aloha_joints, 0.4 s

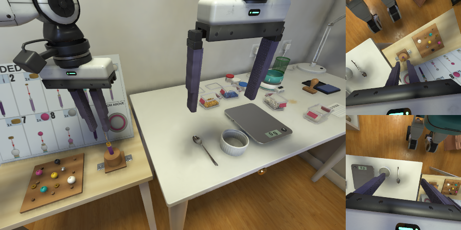R joints 144 44 -114 102 -51 98 -127, 384 -215 1022, 0 0 -100, 0 100 0, 128. L joints 120 13 -110 74 122 -87 37, 502 53 924, 0 -1 -100, 31 95 -1, 24. Torso joints 214. Base. Camera 152 -28 1196, 75 -25 -61, -32 -95 0
[2.103, 0.225, -1.924, 1.300, 2.131, -1.513, 0.646, 0.18, 2.512, 0.764, -1.985, 1.786, -0.882, 1.716, -2.212, 1.00, 0.214, 0.000, 0.000, 0.000]

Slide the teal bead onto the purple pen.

[2.128, 0.397, -1.897, 1.437, 2.088, -1.553, 0.417, 0.18, 2.512, 0.764, -1.985, 1.787, -0.883, 1.714, -2.211, 1.00, 0.215, 0.000, 0.000, 0.000]
